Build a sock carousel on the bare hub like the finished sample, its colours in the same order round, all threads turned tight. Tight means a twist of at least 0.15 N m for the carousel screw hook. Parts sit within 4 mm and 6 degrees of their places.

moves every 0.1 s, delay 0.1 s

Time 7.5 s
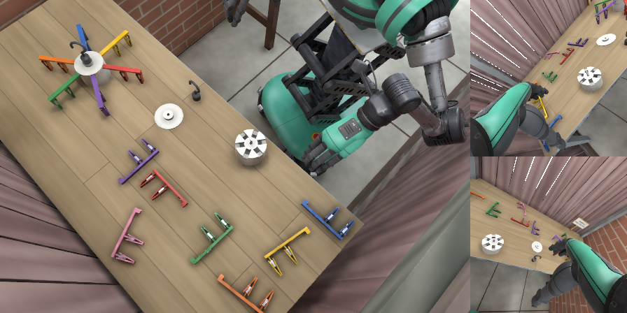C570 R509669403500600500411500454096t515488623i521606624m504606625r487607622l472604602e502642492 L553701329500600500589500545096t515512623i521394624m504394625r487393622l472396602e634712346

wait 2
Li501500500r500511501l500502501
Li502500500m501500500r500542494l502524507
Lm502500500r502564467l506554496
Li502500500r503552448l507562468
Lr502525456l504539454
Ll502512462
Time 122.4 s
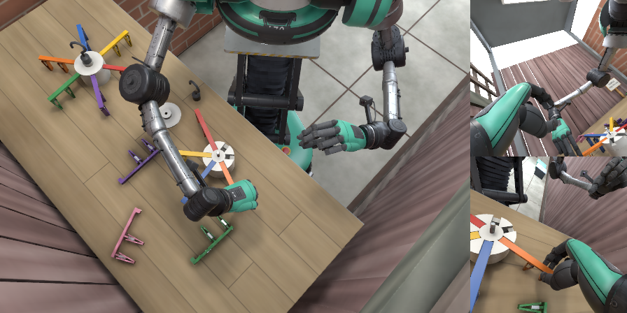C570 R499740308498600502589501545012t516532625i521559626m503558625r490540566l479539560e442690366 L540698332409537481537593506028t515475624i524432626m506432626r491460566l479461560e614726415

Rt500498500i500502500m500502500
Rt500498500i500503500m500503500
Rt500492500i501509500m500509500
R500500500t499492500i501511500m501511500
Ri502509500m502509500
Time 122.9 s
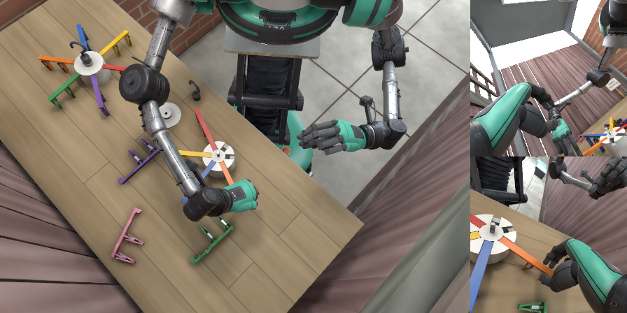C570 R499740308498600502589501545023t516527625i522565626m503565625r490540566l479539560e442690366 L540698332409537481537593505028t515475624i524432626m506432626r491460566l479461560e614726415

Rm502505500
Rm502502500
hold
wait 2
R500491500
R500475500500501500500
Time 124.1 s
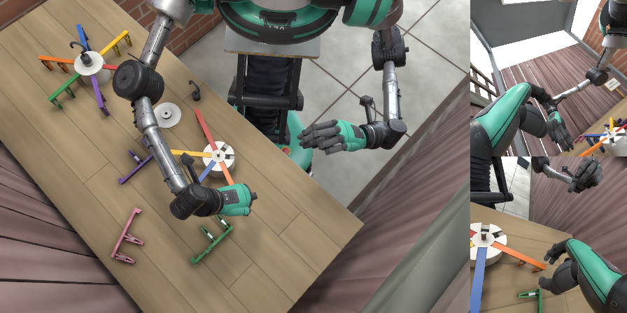C570 R495731302498600502597501524035t515522625i523572626m506572625r490540566l479539560e438687366 L540698332409537481537593505028t515475624i524432626m506432626r491460566l479461560e614726415

R476507467499534500500
R476507467499534500500
R476507468499534499500
R475508468499533499500
R475508468499534500500
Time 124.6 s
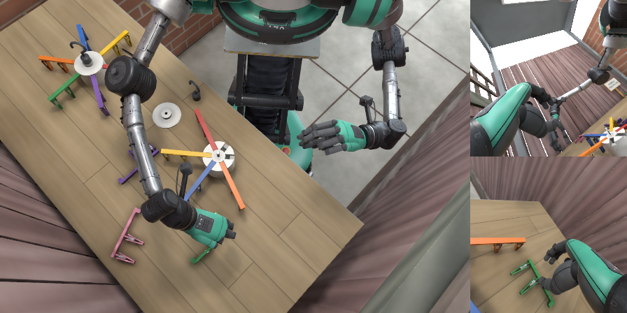C570 R483734285500600502594501465035t515522625i523572626m506572625r490540566l479539560e434687369 L540698332409537481537593505028t515475624i524432626m506432626r491460566l479461560e614726416

R479513471499530500500
R484523478498523500500
R491525487499514500500
R496514494499506501500
hold
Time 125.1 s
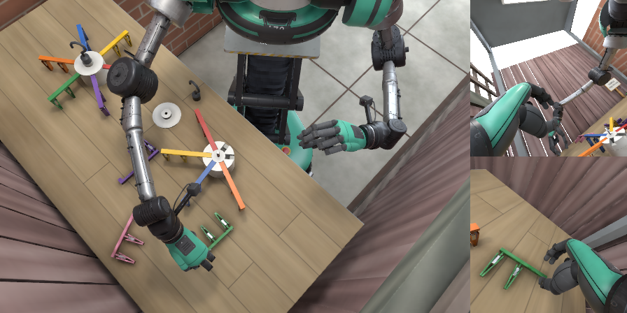C570 R473743272501600501568500427035t515522625i523572626m506572625r490540566l479539560e435689369 L540698332409537481537593506028t515475624i524432626m506432626r491460566l479461560e614726416

hold
R500501501
hold
hold
R501501500
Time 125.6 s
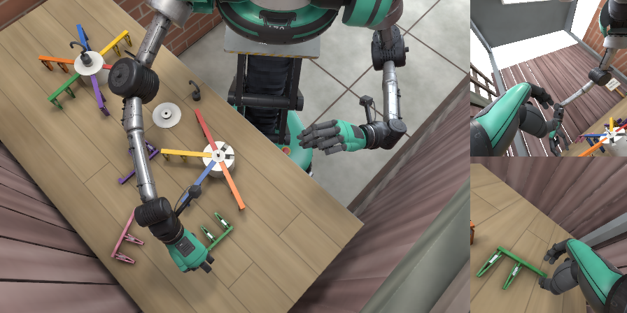C570 R473744272500600500567500426035t515522625i523572626m506572625r490540566l479539560e435689369 L540698332409537481537593505028t515475624i524432626m506432626r491460566l479461560e614726415

hold
hold
hold
R500508500t500506500i500494500m500495500
R500517500
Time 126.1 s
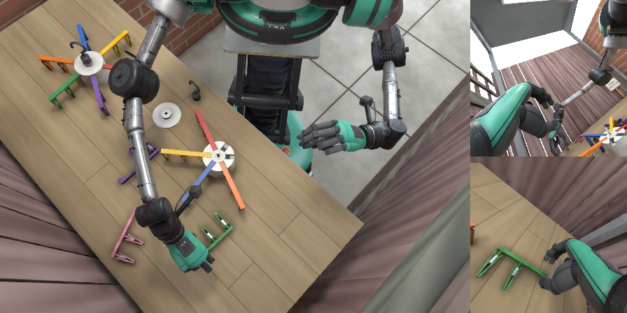C570 R473744272500600500568500426035t515522625i523572626m506572625r490540566l479539560e435690369 L540698332409537481537593505028t515475624i524432626m506432626r491460566l479461560e614726415

R500520501m500495500
R500517500t500505499i500497499m500498499
R500513500t500501500i500499500m500498500
R500509500
R499504500t500499500
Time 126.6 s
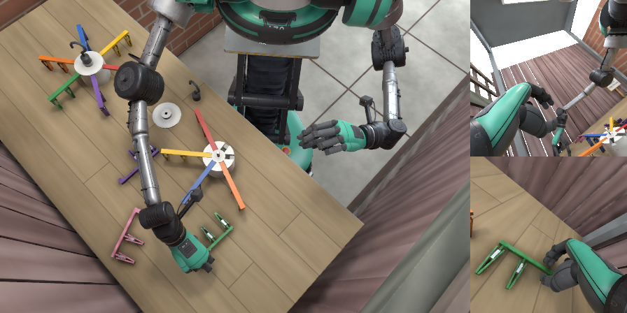C570 R473753272500600500568500426021t515529624i523565625m506566625r490540566l479539560e438693369 L540698332409537481537593506028t515475624i524432626m506432626r491460566l479461560e614726415

R500502500
hold
hold
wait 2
R500498500
hold
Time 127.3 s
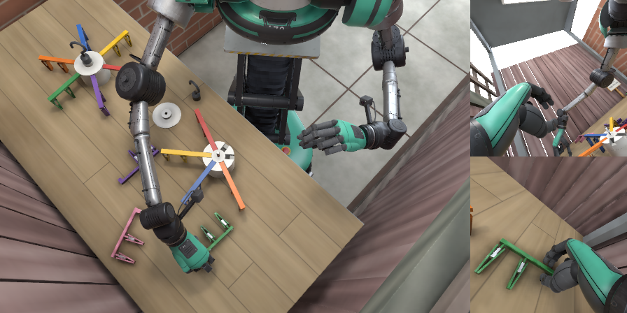C570 R473754272500600500568500426022t515528624i523565626m506565625r490540566l479539560e439693369 L540698332409537481537593505028t515475624i524432626m506432626r491460566l479461560e614726415

R500498500
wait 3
R499501500
R500502500
R500502500
hold
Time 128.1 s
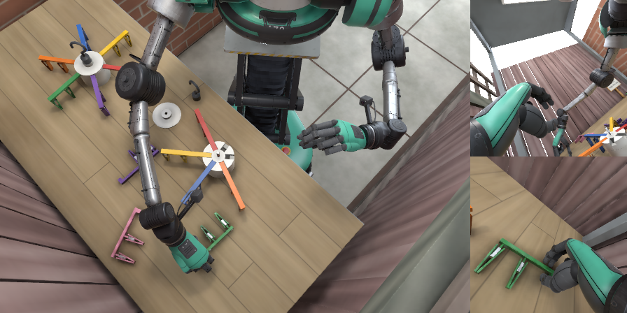C570 R473754272500600500568500426022t515528624i523565626m506565625r490540566l479539560e439693369 L540698332409537481537593505028t515475624i524432626m506432626r491460566l479461560e614726415

hold
hold
Rt502514499i498495500m498493500
hold
Ri498495500m498493500
Rt500505499i499495499
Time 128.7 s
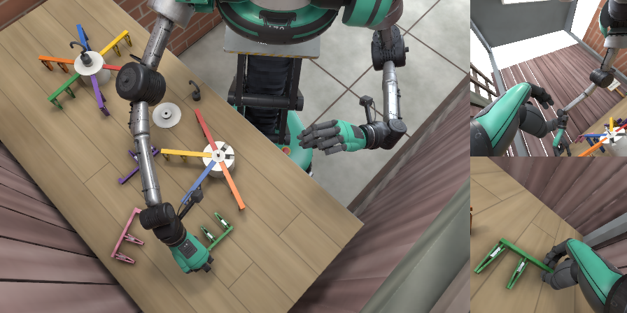C570 R473754272500600500568500426009t516538624i522562626m505560626r490540566l479539560e439693369 L540698332409537481537593505028t515475624i524432626m506432626r491460566l479461560e614726415

Rt500507498i500495499m500495499
Rt500510497i500493499m500493498
Rt500513496m501492497
Rt500516495m501492496
Rt500518493i499491497
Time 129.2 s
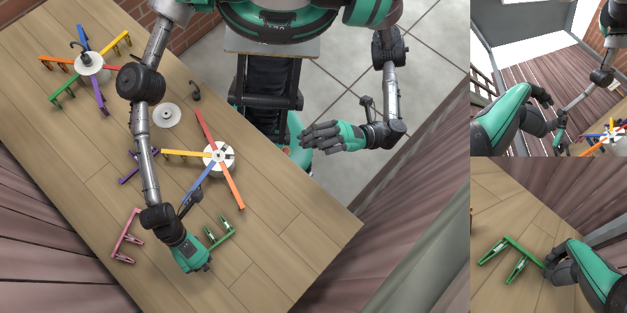C570 R473754272500600500568500426003t516540624i522559626m504558626r490540566l479539560e439693369 L540698332409537481537593505028t515475624i524432626m506432626r491460566l479461560e614726415

Rt499520492i499489496
hold
Rt496503498m500499499
R500498501t496505497m499498498e497496499 L499500498502500500500t500502501i500498500m500498500
R500484501t497507495m499497497 L492504487513499500500
R501468501499499501500t499512494m499495497 L484508475525497499500t500502500
R504458505492496504500t501517493m500493497 L480510469531496498500
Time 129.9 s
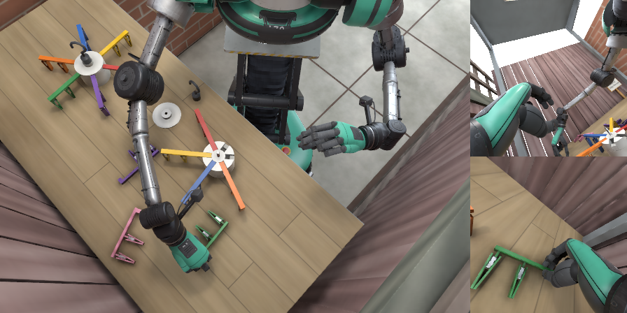C570 R473752272499600500568500426004t513538624i521555625m503559625r490540566l479539560e437691369 L538699330409539483537592512031t515476625i524430626m506430626r491460566l479461560e615725414

R506455510483493509500t503521492m501492498 L480510468532496498500
R508457515477491512500 L480510468532496499500
R510459518474489513500 L480510468532495499500e512483463
R511461518473489514500m501503501 L480510468532495498500e510480461
R511463517473489514500 L481511467533495498500e505480460
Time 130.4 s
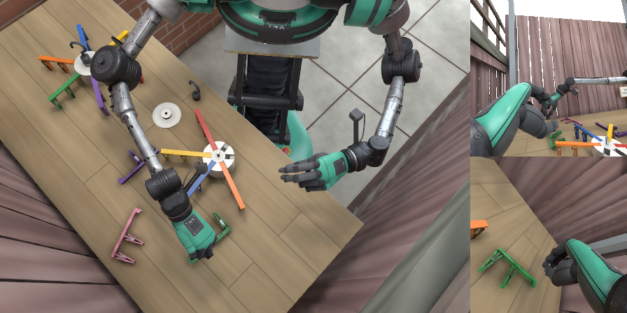C570 R475730276486594469577491437000t513548620i521554625m504554624r490540566l479539560e422688378 L527705314411545503537570561032t515477624i524430626m506430626r491460566l479461560e619720397

R511463516473488514500 L481511467533496498500e498481460
R510464516473488514500 L481512467532496498500e493482461
R509463516473489514500 L480511467532495498500
R508467515475490513500 L480512467532495498500
R505479509483493509500 L480512467533495498500
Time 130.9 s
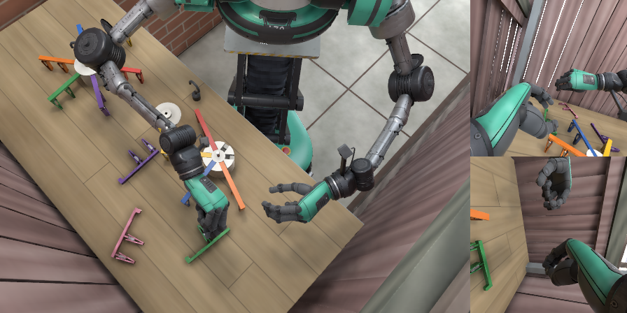C570 R480709282476562425591487460000t513549620i521555625m504558625r490540566l479539560e413686389 L517711299411540524535523591032t515477624i524430626m506430626r491460566l479461560e617711377

R502492503 L480512468533496498500
L480512468532496498500
L478512470531496498500
L472512478527496498500
L467512488521497498500
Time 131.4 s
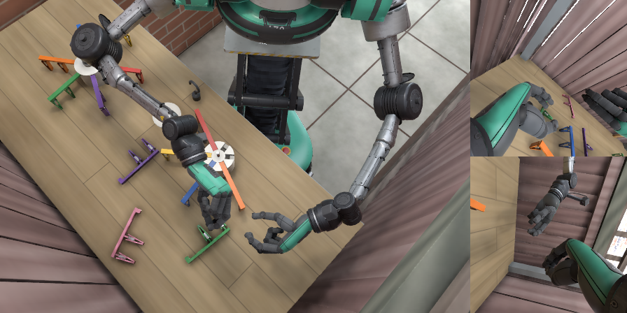C570 R482703284477549416594489468000t513549620i521555625m504558625r490540566l479539560e411686392 L506717283411524538529468590032t515477624i524430626m506430626r491460566l479461560e601703360

L477508496512498499500
L491502499504499499500
L500500500
hold
hold
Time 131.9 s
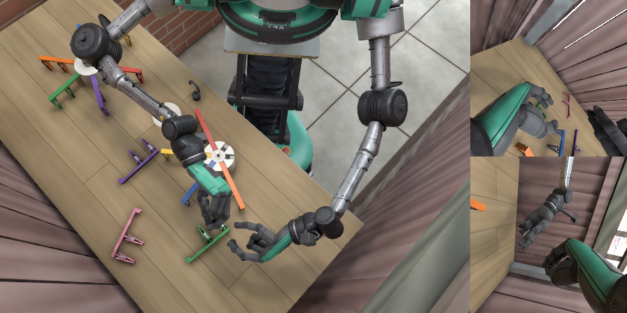C570 R482703284477549416594489468000t513549620i521555625m504558625r490540566l479539560e411686392 L497720280410518540526450582032t515477624i524430626m506430626r491460566l479461560e590700355

hold
R499500500
R499500500
hold
R500500500
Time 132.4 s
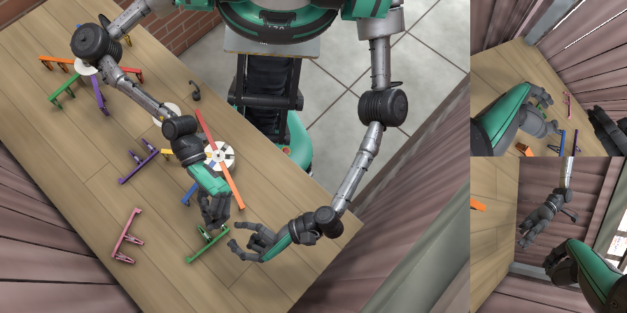C570 R481703284477549416594489468000t513550620i521555625m504558625r490540566l479539560e411686392 L497720280410518540526450583032t515477624i524430626m506430626r491460566l479461560e590700355

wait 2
R496511495510505494500t502482504i502507500m501505500 L523491506492504490500
R491522489519509489500t502476504i502511500m501510500 L546482512483509480500e547482501
R490527486524511486500t501474504i502516501m502514500 L559478515479511475500e555474503
R490527487525512486500t500484502i501512501m501510500 L558479516480511475500
R489527486525512486500 L557479517480512474500
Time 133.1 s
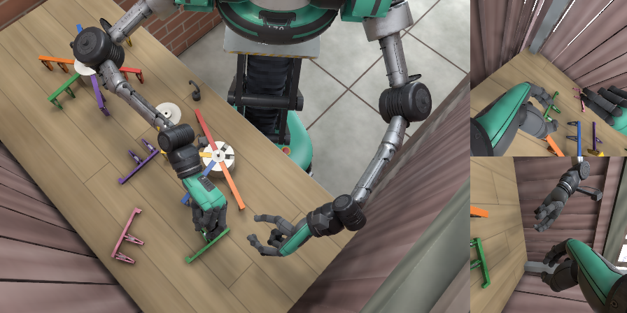C570 R478712281476568431588485455022t515529624i523565625m505567625r490540566l479539560e413686388 L512716284421545541524461589032t515477624i524430626m506430626r491460566l479461560e605694355

R488528486524512487500 L556480518479512474500
R487528486524511487500 L556480518479512474500
R488528486524511486500 L556480518479512474500
R488529485524512486500 L556480519480512474500
R488531486523512487500 L556481519480512474500
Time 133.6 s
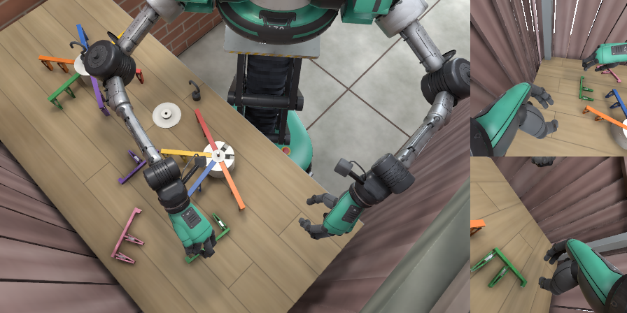C570 R472728276486595472573491432035t515522625i523572626m506572625r490540566l479539560e422687379 L542707292458586528529484594032t515477624i524430626m506430626r491460566l479461560e626682363

R490534489517509490500 L556482519480511474500
R493535493511506494500 L552484518481511475500
R496524498 L534489513488507483500
R498509499501501499500
hold
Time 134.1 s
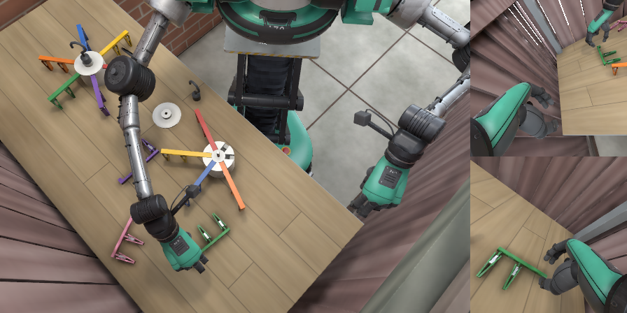C570 R469744272500600501562501422035t515522625i523572626m506572625r490540566l479539560e433689371 L569700299499600500543500590032t515477624i524430626m506430626r491460566l479461560e641672377

hold
R500500500
hold
R501499501 L501500501
L501500501
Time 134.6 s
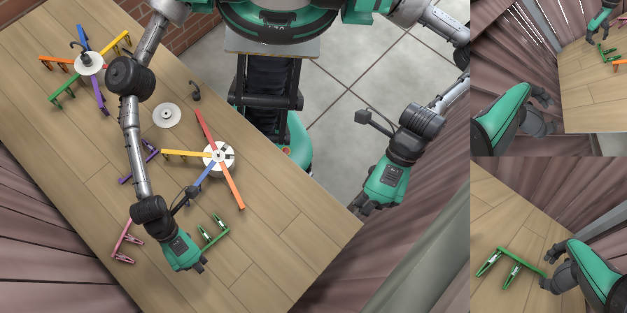C570 R469744272500600500562500422035t515522625i523572626m506572625r490540566l479539560e433690371 L569700299500600500543500590032t515477624i524430626m506430626r491460566l479461560e641672377

hold
hold
R501509500t500505500i500496500m500497500
R501518500500499500500t500507500i500494500m500495500
R501522500
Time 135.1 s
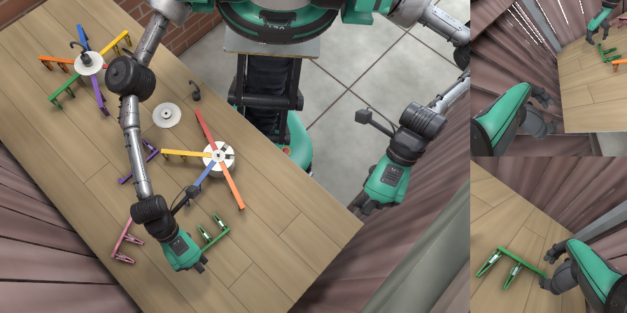C570 R469745272500600500562500422034t515522625i523571626m506571625r490540566l479539560e433690371 L570700300500600500543500590032t515477624i524430626m506430626r491460566l479461560e642672377

R500518500t500502500i500498500m500499500
R500513500t501506498i500496499m500498499r500500499l500500499
R500509500t500500499i500499500m500498500r500501500l501500500
R500505500t500499500r500501500
Ri500501500r500500501l500500501
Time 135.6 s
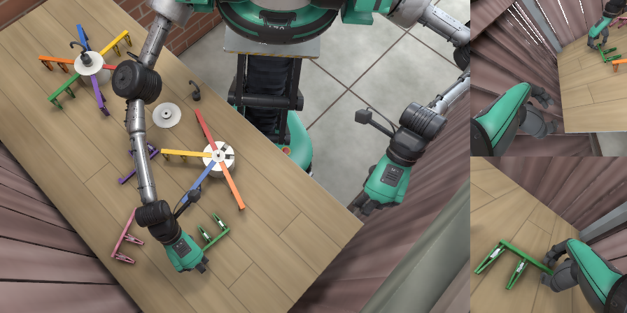C570 R469754272500600501563500422019t515531624i523564625m506566625r490540566l479539559e436693370 L570700300500600500543500590032t515477624i524430626m506430626r491460566l479461560e642672377

hold
hold
R500501500r500500499
R501502500
R501502500
hold
